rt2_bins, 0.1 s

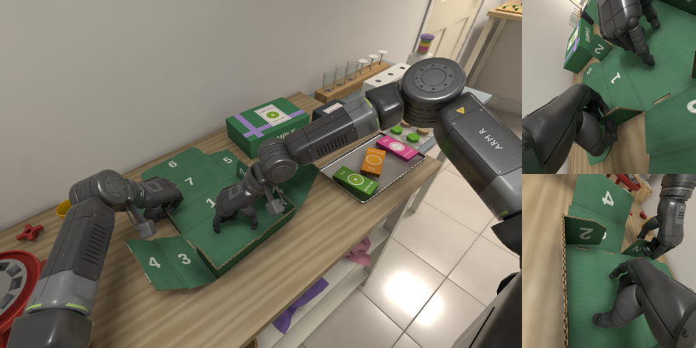R 526 -4 17, 0 0 -100, 54 84 0, 49, tips 16 4 125, 15 92 126, 6 44 69, -10 41 61, -22 40 55. L 659 108 40, 24 4 -97, -17 98 -1, 0, tips 17 -35 106, 20 -49 105, 6 -45 72, -10 -40 63, -21 -39 56. Base. Camera 167 178 585, 57 -43 -70, -63 -77 -4

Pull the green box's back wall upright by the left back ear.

0 128 128 128 128 128 128 106 128 128 128 128 128 128 128 128 129 128 128 128 128 128 128 124 128 131 128 128 128 255 128 128 128 128 128 128 128 128 127 128 128 127 128 128 128 128 128 128
